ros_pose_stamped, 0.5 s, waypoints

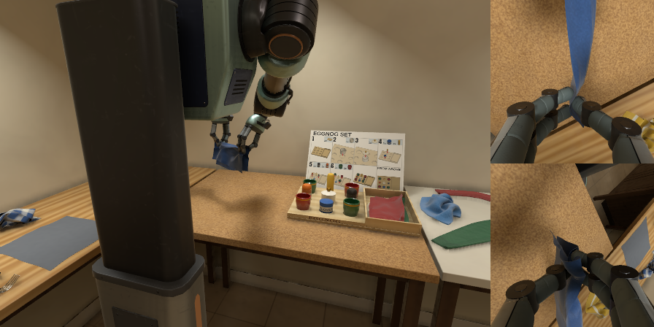R 541 27 247, -44 32 -84, -70 47 54, 0, tips 0 -5 146, 12 7 148, -12 9 148. L 644 180 247, -8 3 -100, -84 53 8, 0, tips 0 8 147, 12 -7 148, -12 -6 148. Base. Camera -506 -352 510, 90 33 -28, 33 -94 -2
right_pose: {position: {x: 0.5413, y: 0.0272, z: 0.2467}, orientation: {x: 0.450, y: -0.848, z: -0.252, w: 0.124}}
right_gripper: {position: 0.0000}
right_thumb: {thumb_x: 0.0000, thumb_y: -0.0052, thumb_z: 0.1463}
right_index: {index_x: 0.0115, index_y: 0.0071, index_z: 0.1478}
right_middle: {middle_x: -0.0115, middle_y: 0.0086, middle_z: 0.1480}
left_pose: {position: {x: 0.6436, y: 0.1799, z: 0.2471}, orientation: {x: 0.481, y: -0.875, z: -0.033, w: 0.028}}
left_gripper: {position: 0.0000}
left_thumb: {thumb_x: 0.0000, thumb_y: 0.0080, thumb_z: 0.1467}
left_index: {index_x: 0.0115, index_y: -0.0066, index_z: 0.1480}
left_middle: {middle_x: -0.0115, middle_y: -0.0065, middle_z: 0.1478}
base: {forward: 0.0000, left: 0.0000, turn_left: 0.000}

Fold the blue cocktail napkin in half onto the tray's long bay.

right_pose: {position: {x: 0.5409, y: 0.0129, z: 0.2447}, orientation: {x: 0.508, y: -0.821, z: -0.230, w: 0.119}}
right_gripper: {position: 0.0004}
right_thumb: {thumb_x: 0.0000, thumb_y: 0.0054, thumb_z: 0.1416}
right_index: {index_x: 0.0115, index_y: -0.0014, index_z: 0.1442}
right_middle: {middle_x: -0.0115, middle_y: -0.0020, middle_z: 0.1439}
left_pose: {position: {x: 0.6252, y: 0.1765, z: 0.2452}, orientation: {x: 0.544, y: -0.839, z: -0.005, w: 0.022}}
left_thumb: {thumb_x: 0.0000, thumb_y: -0.0046, thumb_z: 0.1411}
left_index: {index_x: 0.0115, index_y: 0.0041, index_z: 0.1432}
left_middle: {middle_x: -0.0115, middle_y: 0.0037, middle_z: 0.1433}
